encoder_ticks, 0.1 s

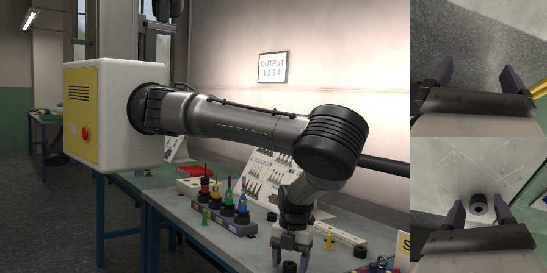R joints 82 80 -123 125 63 -59 31, 311 -401 25, 0 0 -100, 37 -93 0, 58. L joints -20 53 12 144 60 -111 38, 257 369 118, 0 0 -100, 0 -100 0, 94. Torso joints 350. Base. Camera -395 -918 458, 62 78 -13, 78 -62 4
2985,2964,647,3470,2761,1382,2400,58,1825,2653,2181,3685,2725,789,2479,94,350,0,0,2048

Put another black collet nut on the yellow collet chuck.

2986,2964,648,3470,2761,1382,2400,25,1826,2653,2181,3685,2725,789,2479,94,350,0,0,2048
